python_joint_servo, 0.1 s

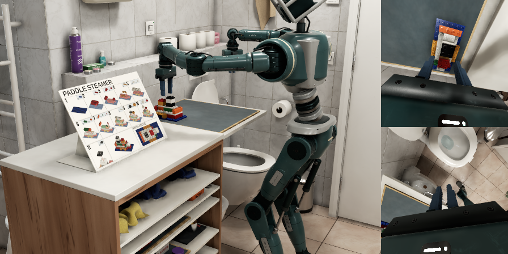R joints 95 45 -92 76 -87 93 -111, 548 -297 1033, -1 -1 -100, -62 -79 1, 12. L joints 85 35 -79 66 -97 96 33, 582 261 1009, 0 -1 -100, -6 100 -1, 48. Torso joints 430. Base. Camera -767 1927 1506, 56 -77 -30, -81 -59 0
right.servo_j([1.661, 0.784, -1.600, 1.328, -1.518, 1.628, -1.929])
right.gripper.move(0.012)
left.servo_j([1.488, 0.618, -1.376, 1.148, -1.685, 1.676, 0.578])
left.gripper.move(0.048)
torso.move(0.430)
base.move(0.000, 0.000, 0.000)

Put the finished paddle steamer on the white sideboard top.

right.servo_j([1.661, 0.783, -1.600, 1.328, -1.518, 1.628, -1.929])
left.servo_j([1.475, 0.618, -1.379, 1.148, -1.690, 1.662, 0.576])
